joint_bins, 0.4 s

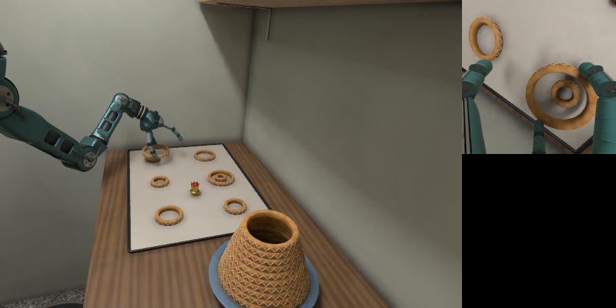R joints -23 35 94 -47 -84 -140, 624 93 75, 32 -20 -93, -78 50 -38, 138, tips 0 -83 152, 64 37 154, -65 38 154. Torso joints 612. Base. Camera -3 -859 583, 68 60 -43, 68 -73 7

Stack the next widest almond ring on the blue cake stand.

157 124 167 135 108 97 213 128 128 128 128 128 128 128 128 128 128 128 128 128
